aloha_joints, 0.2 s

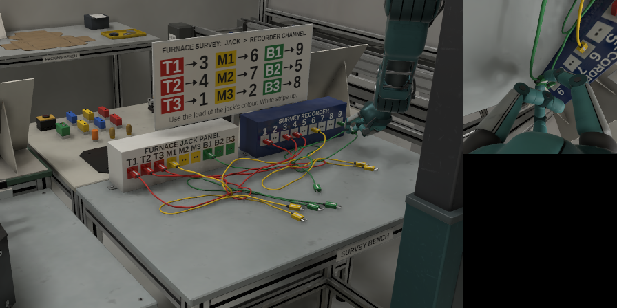R joints 47 32 62 3 -91 -48, 514 -343 62, 70 1 -72, 72 1 70, 25, tips 0 30 106, 15 8 150, -14 8 150. Torso joints 783. Base. Camera -744 1016 730, 76 -53 -39, -56 -82 3
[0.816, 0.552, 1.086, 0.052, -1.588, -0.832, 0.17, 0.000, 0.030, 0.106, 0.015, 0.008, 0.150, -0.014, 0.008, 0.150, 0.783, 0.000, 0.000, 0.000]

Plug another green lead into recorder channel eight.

[0.791, 0.593, 0.995, 0.046, -1.536, -0.803, 0.07, 0.000, 0.029, 0.107, 0.000, 0.000, 0.142, 0.000, 0.000, 0.142, 0.783, 0.000, 0.000, 0.000]
